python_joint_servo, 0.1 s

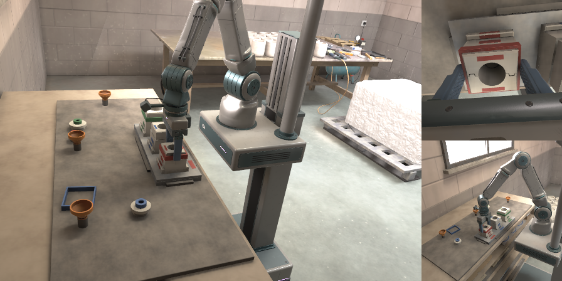R joints -19 20 19 121 -10 40 46, 398 238 94, 0 0 -100, -3 -100 0, 77. Torso joints 528. Base. Camera 698 1132 614, -38 -81 -45, -92 38 10
arm.servo_j([-0.331, 0.354, 0.327, 2.114, -0.171, 0.701, 0.803])
arm.gripper.move(0.077)
torso.move(0.528)
base.move(0.000, 0.000, 0.000)

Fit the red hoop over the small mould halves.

arm.servo_j([-0.333, 0.360, 0.325, 2.115, -0.173, 0.695, 0.806])
arm.gripper.move(0.073)
